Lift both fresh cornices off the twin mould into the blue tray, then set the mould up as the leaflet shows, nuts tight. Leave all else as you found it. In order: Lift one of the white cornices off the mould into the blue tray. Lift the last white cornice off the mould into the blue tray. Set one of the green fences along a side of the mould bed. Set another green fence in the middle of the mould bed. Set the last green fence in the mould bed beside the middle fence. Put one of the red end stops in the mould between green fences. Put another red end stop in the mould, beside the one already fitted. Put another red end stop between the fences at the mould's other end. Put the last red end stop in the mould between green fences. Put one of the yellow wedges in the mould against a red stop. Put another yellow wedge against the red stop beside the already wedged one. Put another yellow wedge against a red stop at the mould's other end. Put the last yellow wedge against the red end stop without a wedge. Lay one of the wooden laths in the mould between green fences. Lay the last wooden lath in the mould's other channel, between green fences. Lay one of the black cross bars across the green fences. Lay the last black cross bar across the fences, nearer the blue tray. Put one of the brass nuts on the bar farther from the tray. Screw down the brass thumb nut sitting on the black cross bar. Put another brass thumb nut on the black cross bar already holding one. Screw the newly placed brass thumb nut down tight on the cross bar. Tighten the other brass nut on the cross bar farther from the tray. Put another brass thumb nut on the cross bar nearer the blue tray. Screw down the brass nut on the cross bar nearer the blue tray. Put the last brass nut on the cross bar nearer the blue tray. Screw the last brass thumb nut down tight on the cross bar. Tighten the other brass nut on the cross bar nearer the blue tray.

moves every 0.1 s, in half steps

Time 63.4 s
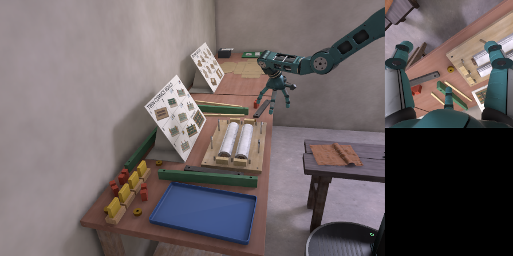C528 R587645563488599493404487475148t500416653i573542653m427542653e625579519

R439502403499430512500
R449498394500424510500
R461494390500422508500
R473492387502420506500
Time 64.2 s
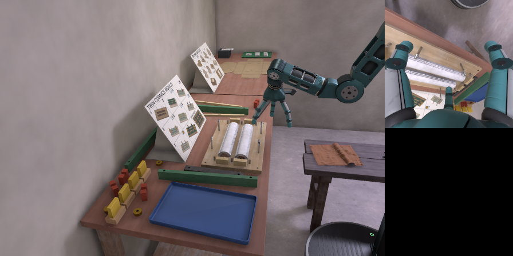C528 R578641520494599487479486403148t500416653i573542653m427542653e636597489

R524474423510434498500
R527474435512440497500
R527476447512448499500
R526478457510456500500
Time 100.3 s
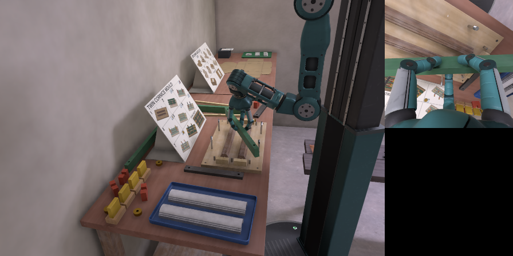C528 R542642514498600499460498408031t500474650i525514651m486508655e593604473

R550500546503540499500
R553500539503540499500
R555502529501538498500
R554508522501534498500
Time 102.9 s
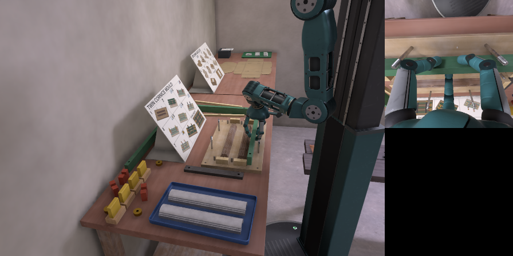C528 R559660523488599502427493432031t500474650i525514651m486508655e600603464

R501518498499500502500
R503512499
hold
R500500500
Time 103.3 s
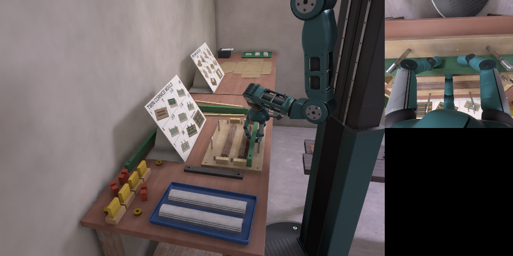C528 R559663523488599502427492433031t500474650i525514651m486508655e600603464

hold
hold
Rt500483500i512507500m497502500
Ri511506499m496503500
Rt500483499m495503500
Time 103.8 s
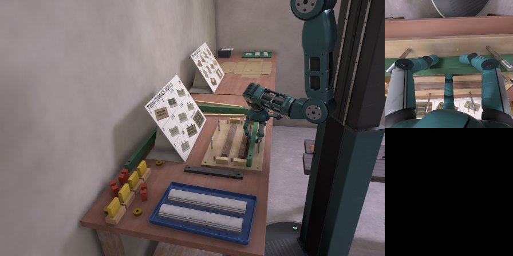C528 R559663523488599502427492433045t500463650i531518651m484509655e600603464

Rt500495499i508505499
Rt500501501i502501501m499500499
Rt500503502
Rt500502502m501500498
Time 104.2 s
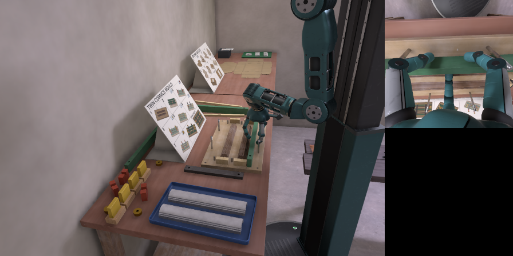C528 R559663523488599502427492433054t500459651i537521651m481511654e600603464

Rt500501502i498499501
hold
hold
R500498500
R500494500
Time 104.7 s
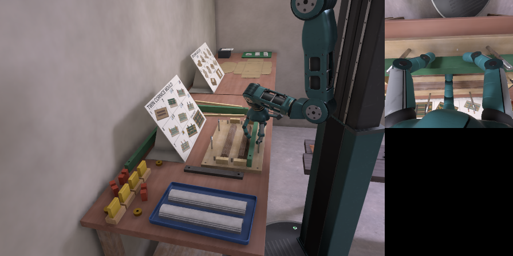C528 R559663523488599502427492433052t500459653i535520652m482511653e600603464

R500482500
R500472500
R500464500
R500462500
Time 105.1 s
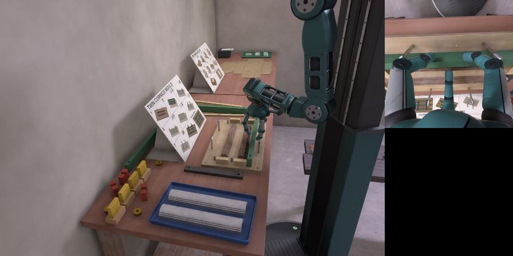C528 R559656523488599502427492433052t500460653i535520652m482511653e600603464

R500460500499500497500
R500460500499500493500
R497462501499500487500
R497468501499500482500
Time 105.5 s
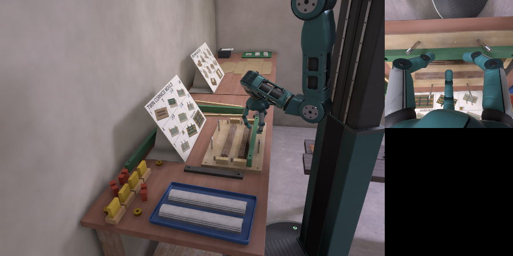C528 R559648523494600501426496433052t500460653i535520652m482511653e598604467

R497480501497500486500
R497490501497500490500
R500496500
hold
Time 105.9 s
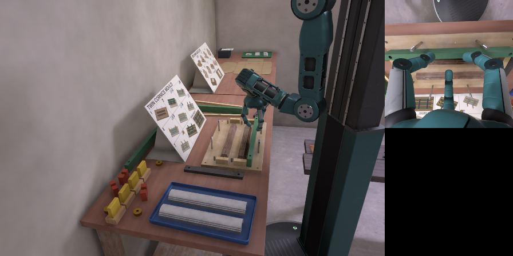C528 R559646523500600500426500433052t500460653i535520652m482511653e595604470

hold
hold
B501500499
B507500491
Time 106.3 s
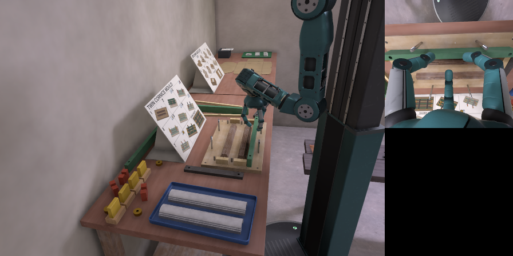C528 R559646523500600500426500433052t500460653i535520652m482511653e595604470

B520500477
B535499459
B547498444
R489502501 B556497434
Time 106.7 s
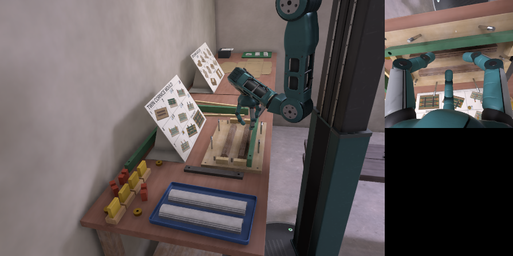C528 R552646527499600500420499440052t500460653i535520652m482511653e582604470

B561496429
B562496428
B559496432
B552497441
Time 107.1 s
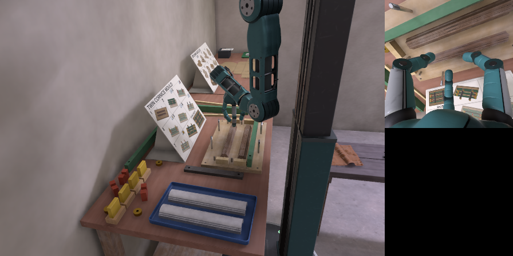C528 R536646538500600500408500460052t500460653i535520652m482511653e556604475

B542498452
B528499467
B514499484
R506498498
